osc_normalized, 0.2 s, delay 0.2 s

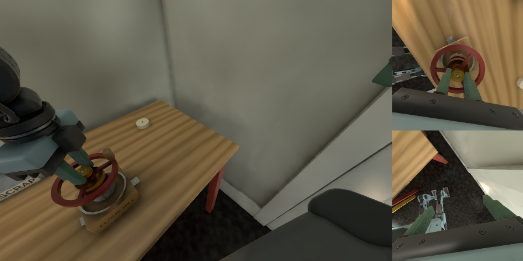R 299 -399 344, 0 0 -100, 0 -100 0, 110. L 446 147 155, 0 0 -100, 98 -19 0, 28. Base. Camera 223 -30 410, 69 -26 -68, -35 -93 0

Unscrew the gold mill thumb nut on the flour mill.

[0.000, 0.000, 0.000, 0.000, 0.000, 0.000, -1.00, 0.003, 0.000, 0.002, -0.002, -0.002, -0.703, 0.22, 0.000, 0.000, 0.000]
